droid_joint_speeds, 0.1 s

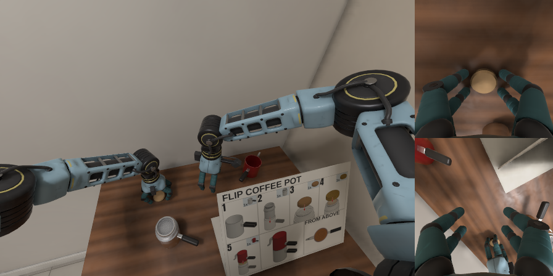R joints 106 30 -122 102 -80 64 95, 455 -110 151, 0 0 -100, -88 48 0, 65, tips 19 -40 131, 19 41 131, -19 40 131, -19 -40 131. L joints 84 16 -121 71 -85 57 -35, 510 94 16, 0 0 -100, 0 -100 0, 50, tips 19 33 131, 19 -33 131, -19 -33 131, -19 33 131. Torso joints 818. Base. Camera 135 -20 663, 71 -17 -69, -23 -97 0

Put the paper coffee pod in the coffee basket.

[0.00, 0.00, 0.00, 0.00, 0.00, 0.00, 0.00, 0.42, 0.000, 0.000, 0.000, 0.000, 0.000, 0.000, 0.000, 0.000, 0.000, 0.000, 0.000, 0.000, 0.00, 0.00, 0.00, 0.00, 0.00, 0.00, 0.00, 0.67, 0.000, -0.026, 0.000, 0.000, 0.050, 0.000, 0.000, 0.050, 0.000, 0.000, -0.050, 0.000, 0.000, 0.000, 0.000, 0.00]
